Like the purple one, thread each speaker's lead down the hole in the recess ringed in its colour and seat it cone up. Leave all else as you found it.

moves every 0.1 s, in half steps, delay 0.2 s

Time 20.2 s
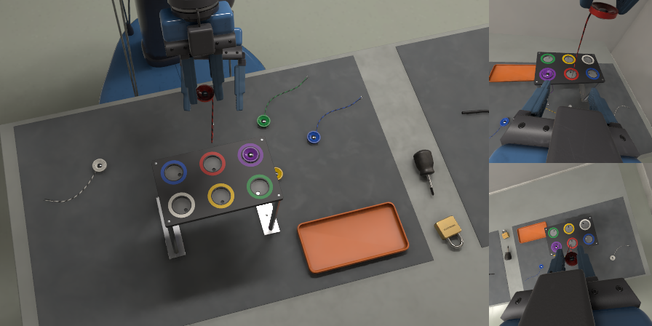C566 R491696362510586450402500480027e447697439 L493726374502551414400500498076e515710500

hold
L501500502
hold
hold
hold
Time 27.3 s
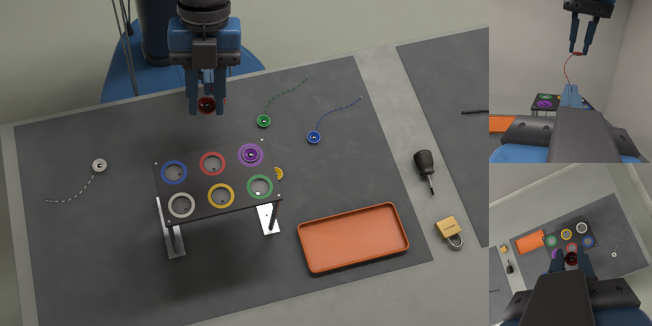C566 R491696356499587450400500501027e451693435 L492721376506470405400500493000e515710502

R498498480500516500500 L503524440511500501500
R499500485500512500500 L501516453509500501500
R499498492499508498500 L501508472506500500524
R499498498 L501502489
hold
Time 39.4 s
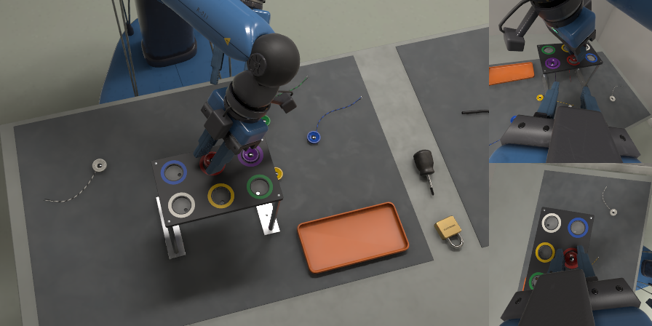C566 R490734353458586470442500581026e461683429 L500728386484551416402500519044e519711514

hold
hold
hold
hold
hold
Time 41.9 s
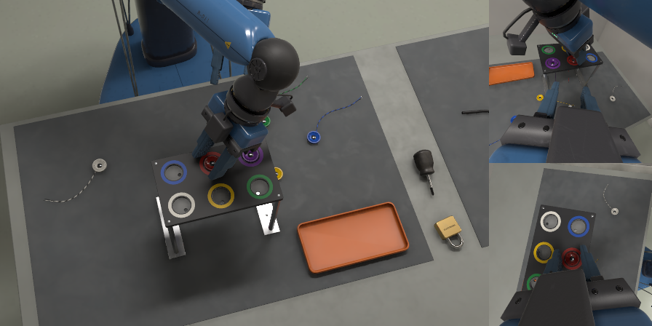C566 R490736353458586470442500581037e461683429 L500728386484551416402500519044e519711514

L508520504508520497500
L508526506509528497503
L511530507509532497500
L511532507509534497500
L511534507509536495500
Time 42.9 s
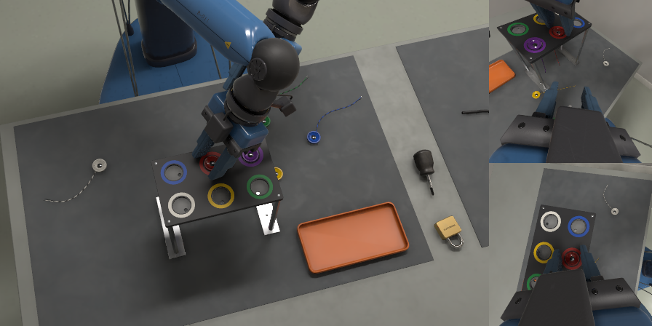C566 R490736353458586470442500581037e461683429 L505743389449565443426501567047e521710501

L513534508508534491500
L511534509508534491500
L511532509506534492500
L512534511505536490500
L512534511505534490500
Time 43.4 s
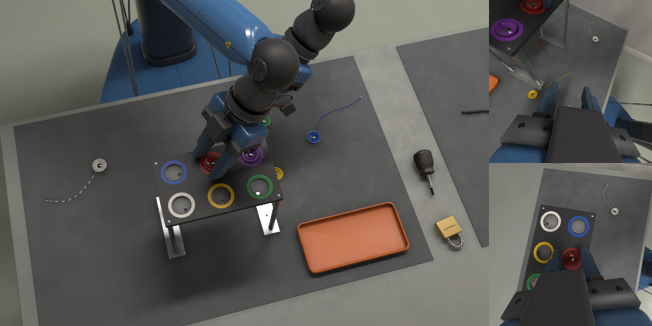C566 R490736353458586470442500581037e461683429 L508752391439571464449500586047e524708491

L512532511505534490500
L514532510503534489500
L514532510503534489500
L512532511503534489500
L512532511501534489500
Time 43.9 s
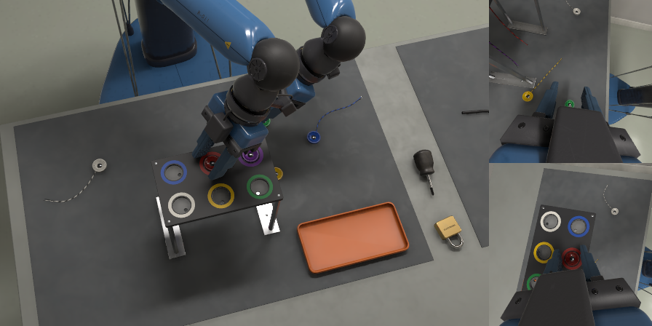C566 R490736353458586470442500581037e461683429 L512762394439578490483500599047e528703477

L514534510501534489500
L514534510501536489500
L512532511499534490500
L512530511499532490500
L511524509499526490500
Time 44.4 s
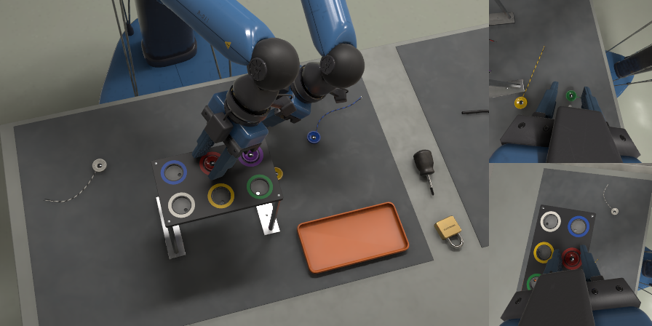C566 R490736353458586470442500581037e461683429 L515771397445583508514500599047e529698467

L508516506497518492500
L504510505499510496500
R501498502 L503504501499504498500
hold
hold
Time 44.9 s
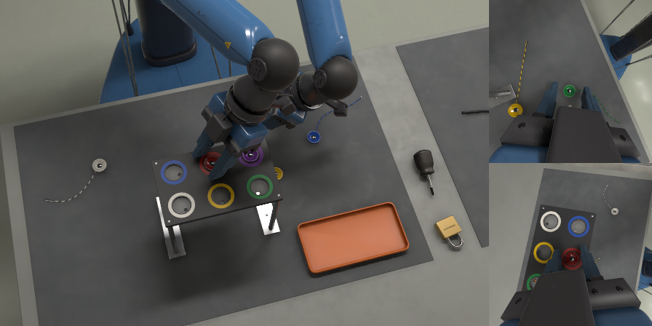C566 R490736353458586470442500581037e461683429 L517776398452586516531500595047e529695462

hold
L496506501500500500491
L493512504
L493516504
L493520504
L494518502
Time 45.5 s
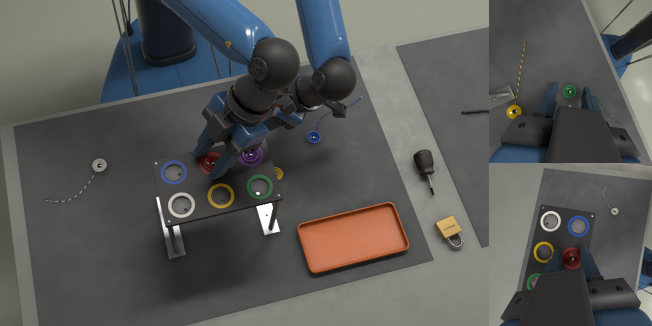C566 R490736353458586470442500581037e461683429 L517777399453587516532500595047e529694461

L498514501
hold
hold
hold
L500500500500500500462
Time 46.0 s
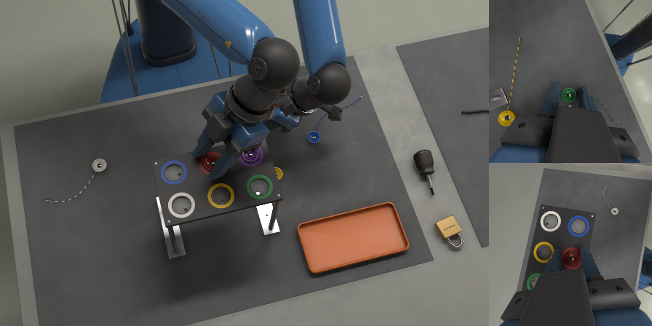C566 R490736353458586470442500581037e461683429 L516781399453587516532500595038e529693459

hold
hold
hold
hold
hold
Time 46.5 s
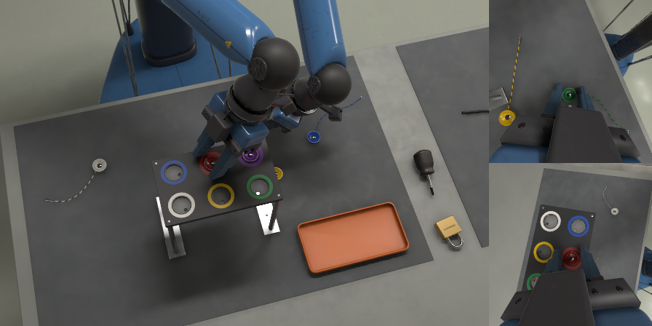C566 R490736353458586470442500581037e461683429 L516781399453587516532500595027e529693459

hold
hold
R500498500500496500500 L506488504500496500500
R501496502498494501500 L513472506500488500500
R504492505497490503500 L523450511500478500500
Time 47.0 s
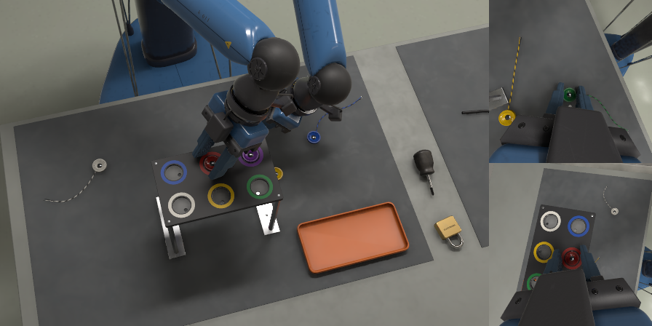C566 R490736353458586470442500581037e461683429 L516781399453587516532500595027e529693459

R504488507496484506500 L531432517500472500500
R505486509494480506500 L537422517500466500500
R508486510492480507500 L539416515501464502500
R509488508492480507500 L537416509501462502500
R508490506494480506526 L535416505501462502500
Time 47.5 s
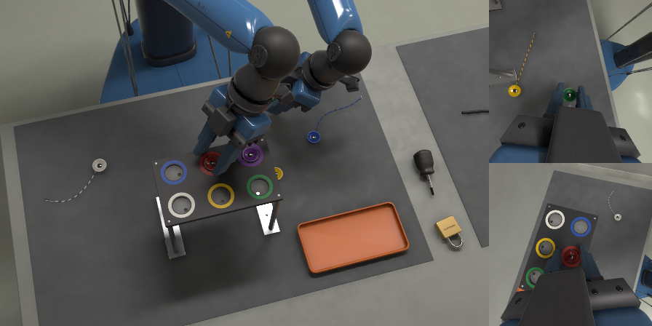C566 R491734354460584463432500574037e459687433 L523767402451587505510500599027e529702475

R509490508494480506500 L530416496501462502500
R508492510494480506500 L527416485500462500500
R509490510492480507500 L518416473502464499500
R509490510491480505500 L514416460501464502500
R511492509491480505500 L508416447501462502500
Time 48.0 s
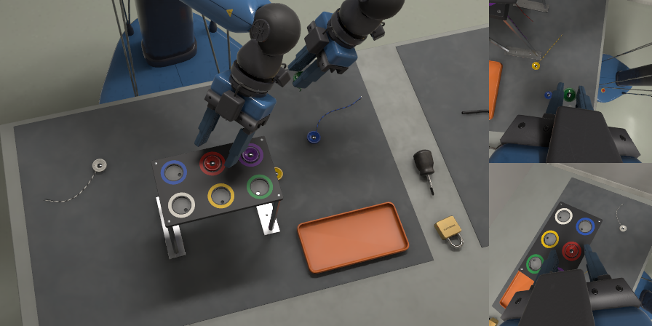C566 R494731356464578449418500558063e457693441 L532742401453587485471501596027e531705482

R511494509491480505500 L503418438500462500500
R511494509493480504500 L498422431500462500500
R513492508493480504500 L494422424500462500500
R515492508491480503500 L491424423500464500500
R515492508491480503500 L489428422498464501500
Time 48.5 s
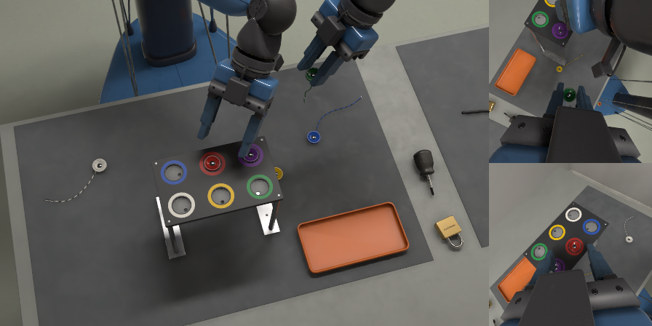C566 R497729359471572437409500541063e453698447 L533719385460587470439500579027e533699470

R516494505491480503500 L484434421498462501500
R518494503491482503500 L482438420500462500500
R517496501490482501500 L478444421499462498500
R518496496492482501500 L477452423499462498500
R518498492492482501500 L470466428498462501500
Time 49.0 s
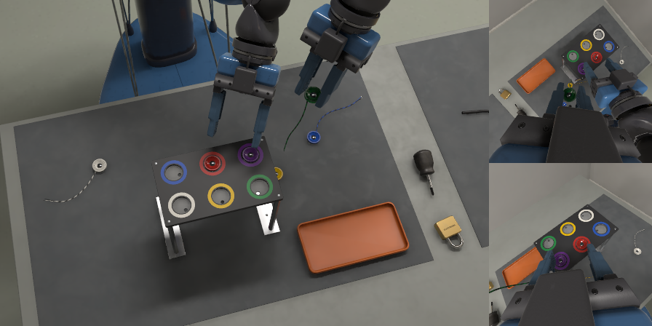C566 R502727360482565426403500523063e450701452 L529701363473587458415499553027e530689454

R523496486492482501500 L467480433498464501500
R523498482492484501500 L464492442500466500500
R522500476492484501500 L463500453499468498500
R521502474494488500500 L465506465499472498500
R517502475496490499500 L471508476498478501500
